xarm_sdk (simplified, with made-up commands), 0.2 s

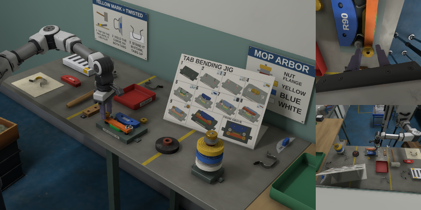R 578 -325 869, 0 0 -100, -96 -29 0, 38. Base. Camera -415 -1463 1816, 65 56 -52, 66 -75 2
arm.set_servo_cartesian([577.7, -325.1, 869.3, 180.0, -0.3, -72.9])
arm.set_gripper_position(295)
base.move(0.0, 0.0, 0.0)

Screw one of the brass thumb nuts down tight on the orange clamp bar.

arm.set_servo_cartesian([578.1, -324.8, 869.2, 179.8, 0.0, -44.0])
